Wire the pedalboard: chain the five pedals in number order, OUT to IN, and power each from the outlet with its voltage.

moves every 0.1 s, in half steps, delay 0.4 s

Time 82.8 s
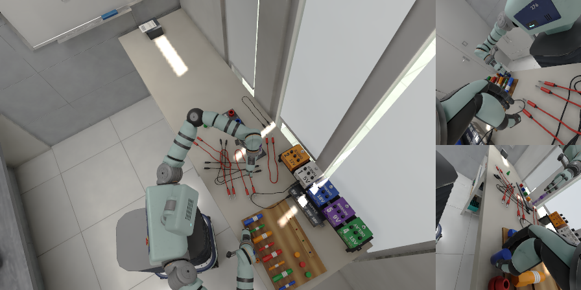C564 R500865294500600501513499599021t512522604i518555605m503556605e487831199 L508834372500600500506500600020t513477604i518444605m503444605e445783422

R570444477
R597462467
R612482463
R618492461
R618494461498500499500
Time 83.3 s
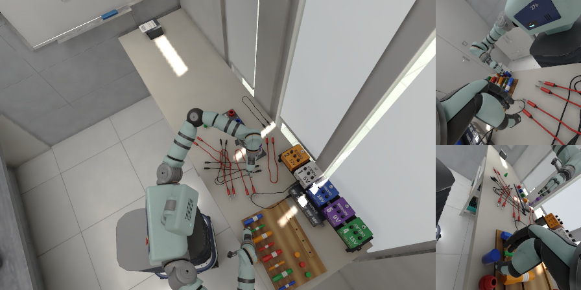C564 R503857293501600501513499599029t512518604i518560605m503560605e488826199 L508834372500600500506500600020t513477604i518444605m503444605e445783422

R616496460
R616498462
R612500463
R601502466
R570504477
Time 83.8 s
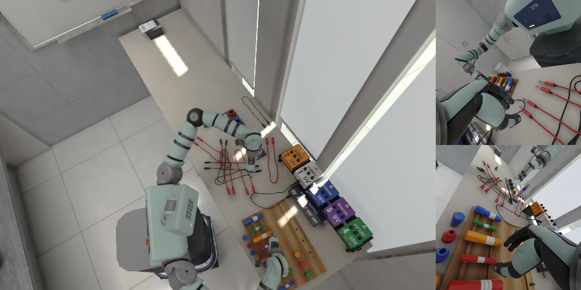C564 R534851284499600501512500599034t512516604i518563605m503563605e491825203 L508834372500600500506500600020t513477604i518444605m503444605e445783422

R542506486
R519502493
hold
R498498499
hold
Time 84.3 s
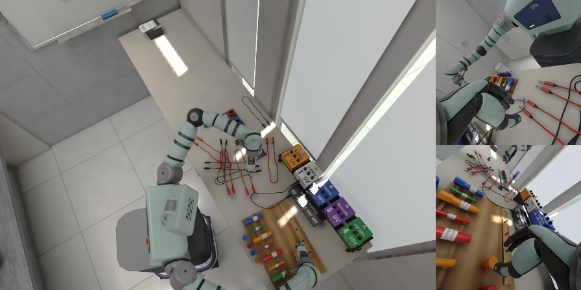C564 R562852275499600501512499599034t512516604i518563605m503563605e500826217 L508834372500600500506500600020t513477604i518444605m503444605e445783422

R496500501
R484506502
R474516505
R476530504
R484538502
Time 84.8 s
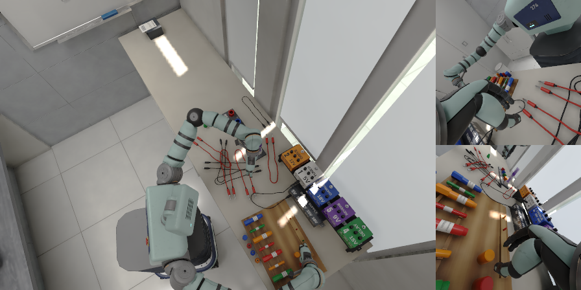C564 R564853274500600500512500599034t512516604i518563605m503563605e501826219 L508834372500600500506500600020t513477604i518444605m503444605e445783422

R492534500
R498526499t501503500i500497500m500498500
R498512501t501505500i500494500m500495500
hold
Rt500504500i500494500m500495500
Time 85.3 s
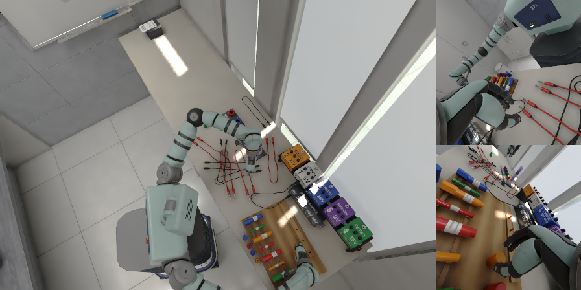C564 R560859275500600500512500599034t512516604i518563605m503563605e498830215 L508834372500600500506500600020t513477604i518444605m503444605e445783422

Rt500504500i500494500m500495500
Ri500494500m500495500
Rt500504500i500494500m500495500
Rt500499500i500494500m500501500
hold
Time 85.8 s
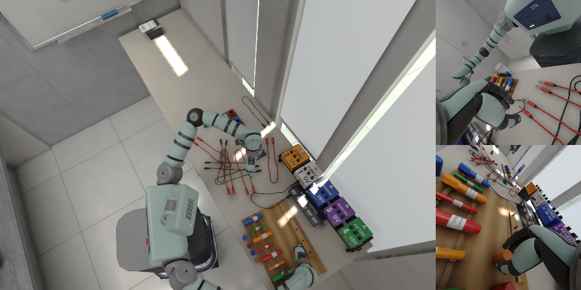C564 R560863275500600500512500599024t513521604i518557606m503558605e498832215 L508834372500600500506500600020t513477604i518444605m503444605e445783422

Rt500505499i500497499m501498499
Rt501511498i499496498m501495499
R498492499t501507499i500499499m500497500
R498474499t500507499i500498499m500497500
R492452502i500497499m500496499
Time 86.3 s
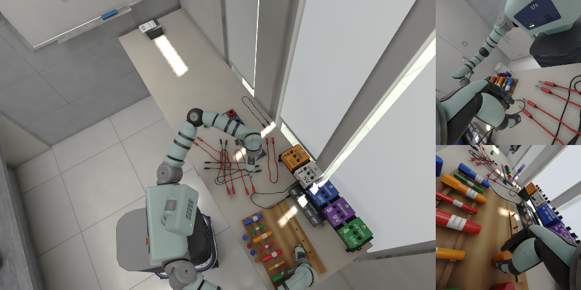C564 R560863275500600500512500599019t513521605i518549606m503555605e498832215 L508834372500600500506500600020t513477604i518444605m503444605e445783422

R469430515t500508498i499495498m500495498
R441422527
R413444538
R393472548t500510497
R384490553t500511497i500495499m501495498
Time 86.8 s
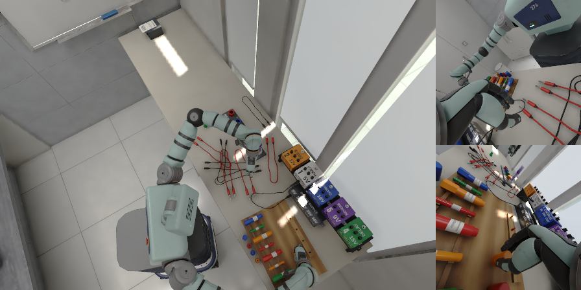C564 R560858275500600500512500599016t513524605i518549605m503555606e498829215 L508834372500600500506500600020t513477604i518444605m503444605e445783422

R382496555i500495498
R382498555
R380498554m500494498
R380502554
R386508552
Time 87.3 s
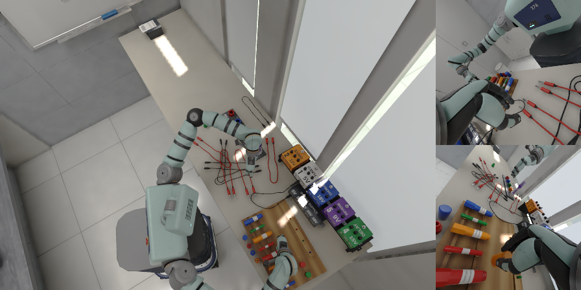C564 R536847286501600499513500599015t513524604i517549605m503554606e494823206 L508834372500600500506500600020t513477604i518444605m503444605e445783422

R403534545
R423560536
R455570519
R483564505
R494542500t500509497i500497499
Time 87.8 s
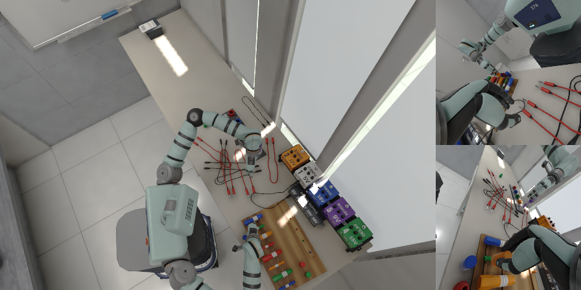C564 R505848300501600499513501599015t513524604i518548605m503554606e494821207 L508834372500600500506500600020t513477604i518444605m503444605e445783422

R498518501t500507498i500498500m500495498
R498504501
hold
Ri500497499m501495498
hold
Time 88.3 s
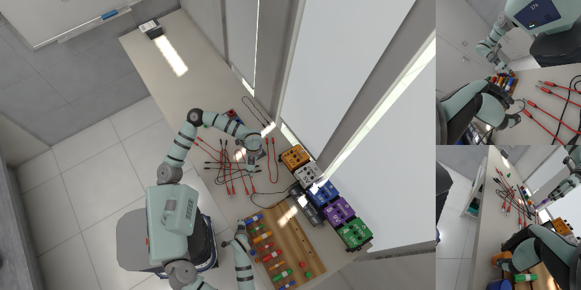C564 R494864305500600500513500599015t513524604i518549605m503554606e495831209 L508834372500600500506500600020t513477604i518444605m503444605e445783422

Rt500506499m501496499
Rt500502500i500499500m500499500
Rt500499500i500501500m499500500
Ri500502500m499501500
Rt500499500i500503500m500502500
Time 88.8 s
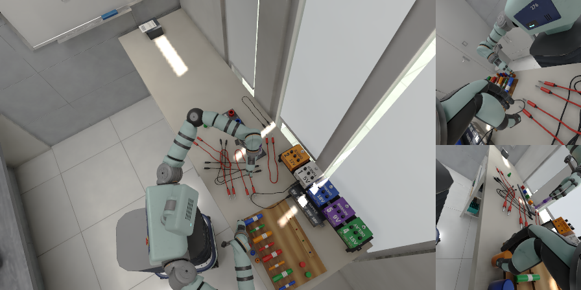C564 R494865305500600500512500599015t513524604i518549605m503554606e495832209 L508834372500600500506500600020t513477604i518444605m503444605e445783422

Rt500498500i500503500m500503500
R498492499t500495500i500507500m500505500
R498474499t500494500i500511500m500506499
R503454497t499500500i500505500m501500499
R534442480t500497500i500506500m501503500
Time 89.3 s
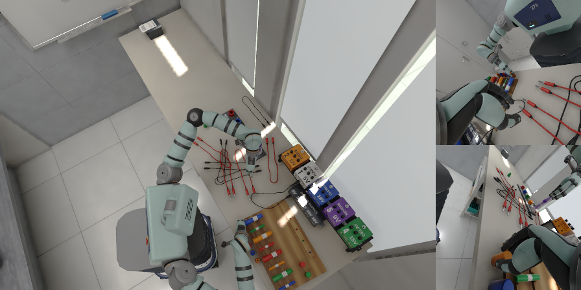C564 R494865305500600500512500599019t513522605i518551605m503556606e495831209 L508834372500600500506500600020t513477604i518444605m503444605e445783422

R566444459t500498500
R588460445m500503500
R601476437
R607486435
R607490435
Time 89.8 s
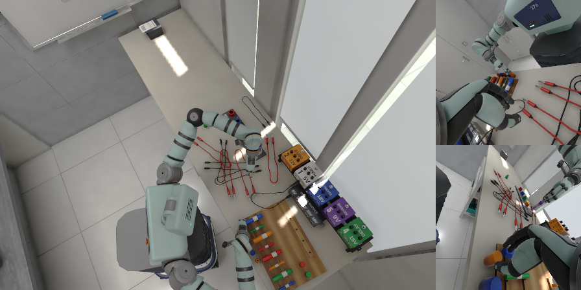C564 R498857303501600500512500599029t513518605i518560605m503560605e495825208 L508834372500600500506500600020t513477604i518444605m503444605e445783422

R607492435
R607492435
R607494435
R605496436
R601498439
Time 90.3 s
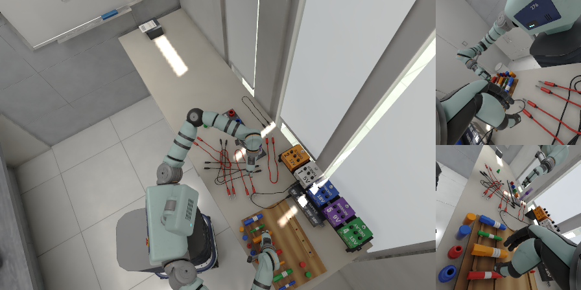C564 R525850287500600500512500599035t513516605i518563605m503563605e490823201 L508834372500600500506500600020t513477604i518444605m503444605e445783422

R595498445
R577502454
R559506467
R538512486
R516516504
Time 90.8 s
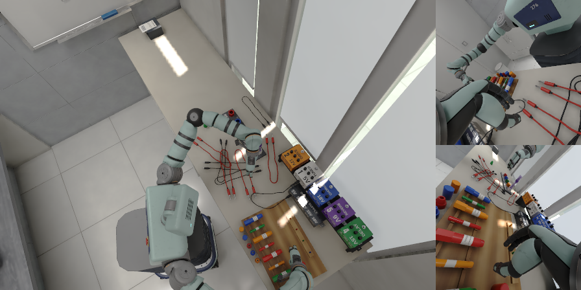C564 R555849269499600501512499599035t513516605i518563605m503563605e495824208 L508834372500600500506500600020t513477604i518444605m503444605e445783422

R504510507
hold
hold
hold
hold
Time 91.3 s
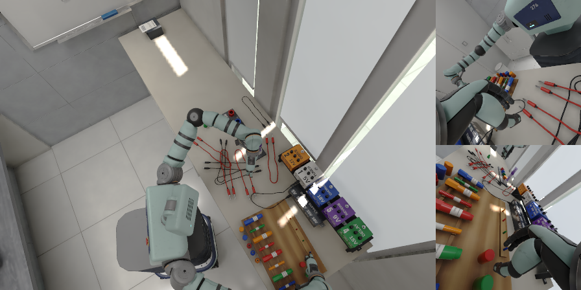C564 R569852263500600500512500599035t513516605i518563605m503563605e501823219 L508834372500600500506500600020t513477604i518444605m503444605e445783422

R486508502
R476520504
R480530503
R487536499
R494534500
